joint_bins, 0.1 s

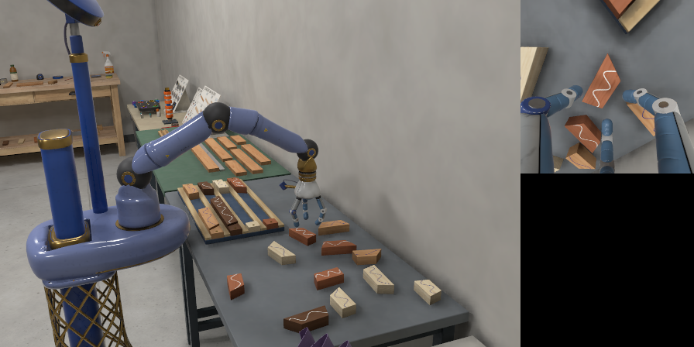R joints 28 52 24 73 -22 59 -16, 615 -136 75, 0 0 -100, 96 27 0, 62, tips 0 -48 146, 30 17 147, -30 17 147. Torso joints 583. Base. Camera -66 -1655 807, 30 90 -32, 94 -33 -3

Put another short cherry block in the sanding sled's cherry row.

127 131 127 128 127 124 127 111 128 128 128 128 128 128 128 128 128 128 128 128 128
